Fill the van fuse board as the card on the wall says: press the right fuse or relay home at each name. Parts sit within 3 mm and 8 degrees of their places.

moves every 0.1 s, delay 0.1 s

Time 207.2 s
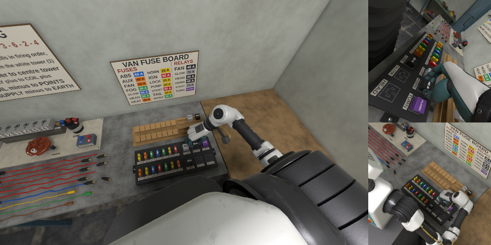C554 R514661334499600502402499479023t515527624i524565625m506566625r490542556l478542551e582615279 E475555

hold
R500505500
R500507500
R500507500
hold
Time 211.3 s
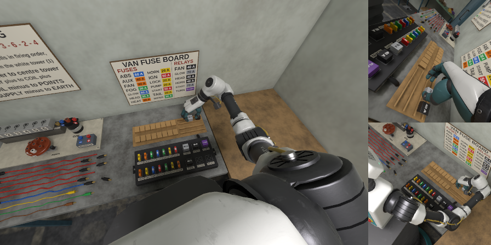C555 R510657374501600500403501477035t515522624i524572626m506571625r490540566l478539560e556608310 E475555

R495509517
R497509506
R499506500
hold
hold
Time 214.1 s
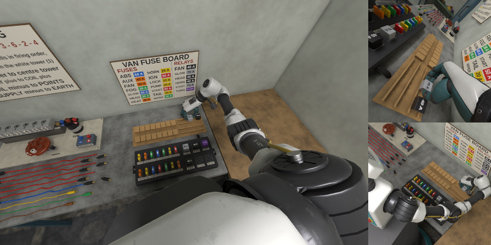C555 R509666379500600501403500477026t515525624i524566626m506566626r490540566l478539560e551606314 E475555

Rt500503499i500498499m500498499
Rt501512497i499495498m500497498r500500498l501500498
Rt502519495i499491497m500494497r500500497
R500493498t502519495m500492497l501500497
R500485498i499490497r500500497
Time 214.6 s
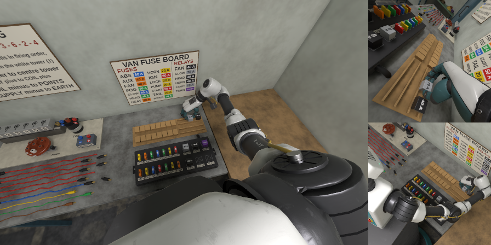C555 R509666379500600501403500477023t515526624i524564625m507565625r490540563l479539558e552606314 E475555

R500474496r500500497l501500498
R501463490l500500498
R503465477r500500497l500500498
R506478460
R508490448t502518495r499501497l500501498
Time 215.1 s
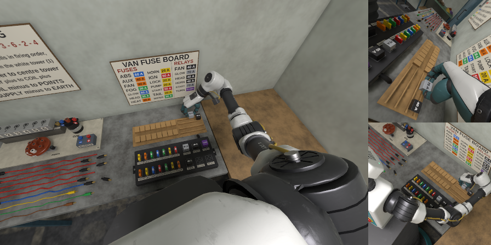C555 R510652372500600501403500477023t515526624i524564625m507565625r491540559l479539554e561610307 E475555

R508496443
R508498441499499501500
R508499442r500501499l500501498
R508499443
R508499443500500501500
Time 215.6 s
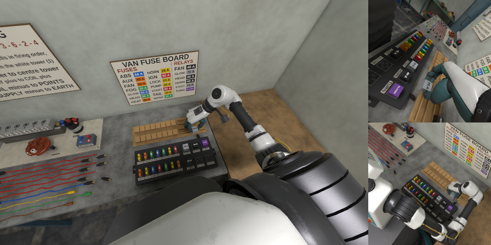C554 R514651344500600501403500477023t515526624i524564625m507565625r490541557l478541552e581612287 E475555

R507499444r500501499l500501499
R507499446
R506504455
R504511468
R502515482
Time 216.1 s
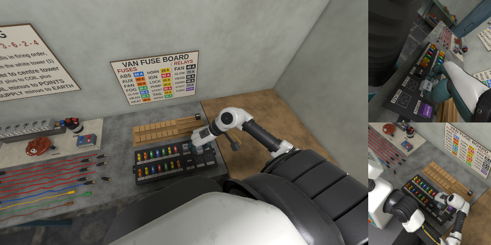C554 R518652318499600502403499477023t515526624i524564625m507565625r490542556l478542551e598603273 E475555

R500514492
R499510498
hold
hold
hold
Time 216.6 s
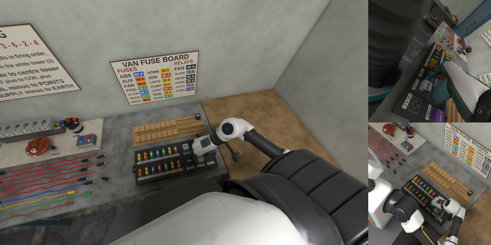C554 R519658314499600501403499477023t515526624i524564625m507565625r490542556l478542551e597605270 E475555

hold
hold
R498499501
R498499502
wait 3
R498501500500502500500t503518495m499491496r500501500
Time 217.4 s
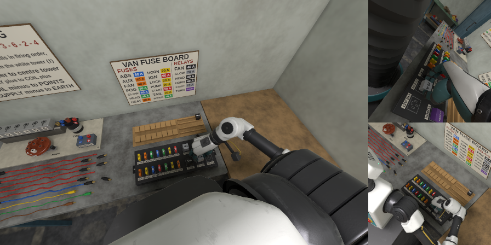C554 R519658315499600501403499477023t515526624i524564625m507565625r490542556l478542551e597605270 E475555

R497503500499504499500
R498504500
R498503501500501500500
R499503500
R499504500
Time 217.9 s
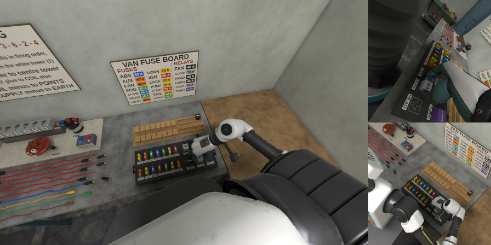C554 R518660315499600501402499480023t516526624i524564625m507564625r490543556l478542551e596607269 E475555

R499504500
R499504500
R499504500m499493497
hold
R499502501
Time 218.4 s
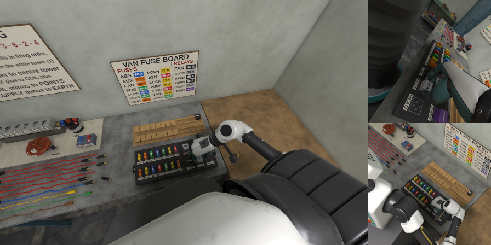C554 R518661315499600501402499480023t515526624i524564625m506564624r490543556l478542551e595607268 E475555

hold
hold
R499504501
R500507501
hold
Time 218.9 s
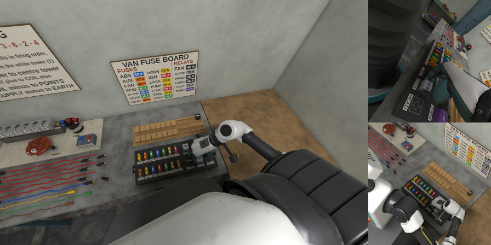C554 R518662315499600501402499480023t515526624i524564625m506564624r490543556l478542551e595608268 E475555

hold
hold
R499502501t501509498i499495499m500496499
R499499500t500501500i500500501m500499500
Rt500498500i500502500m500502500
Rt500496500i500504500m500504500
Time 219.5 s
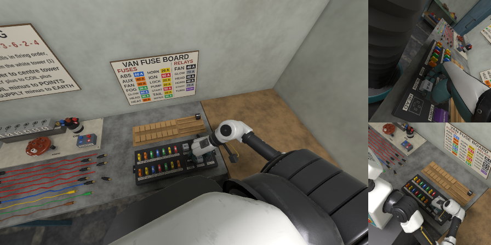C554 R518661315499600501402499480025t515525624i524565626m506565625r490543556l478542551e595607268 E475555

Rt500497500
R498497500t500499500
R498490500500499499500t500501500
R500483501500498499500i500501500m500502500
R509485503i500503500m500502500r500500503l500499501
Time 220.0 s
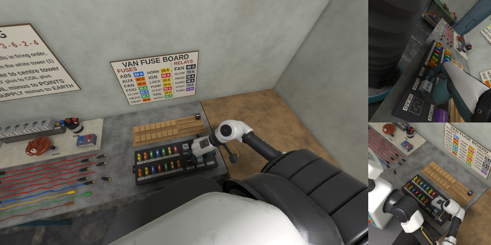C554 R518659315499600501402500479031t515523624i524568626m506568625r490543556l478542551e596606270 E475555

R518491504499498500500m500502500r500499504l501498505
R517498504t500499501m500502501r500498507l501497505
R509503502r500499504l501499505
R503506501r499500503l500499504
R500507500i499500500r500500502l500500503
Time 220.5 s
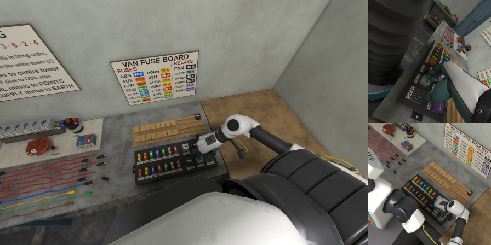C554 R525657316499600500403499477034t515522625i524571626m506571625r490542563l479539557e602599272 E475555

R499508500r500500502
R501511501t500500499
R503514502r500499501
R503516502i500503501m500503501
R503513502i500503501r500499501
